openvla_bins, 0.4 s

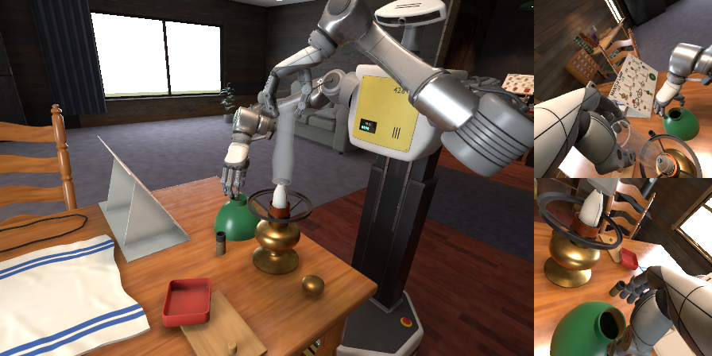R -93 34 945, -5 92 40, -26 37 -89, 71, tips 11 7 134, 25 95 136, 6 95 135, -11 96 131. L 49 -160 680, -5 92 40, 98 12 -15, 36, tips 14 -26 134, 26 -77 135, 7 -78 135, -11 -73 132. Base. Camera 1317, 5 -92 -40

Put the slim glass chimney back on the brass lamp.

128 128 128 128 128 128 175 128 128 128 128 128 128 128 128 128 128 128 128 127 153 139 128 128 128 51 128 128 128 128 128 128 128 128 128 128 128 128 128 128 128
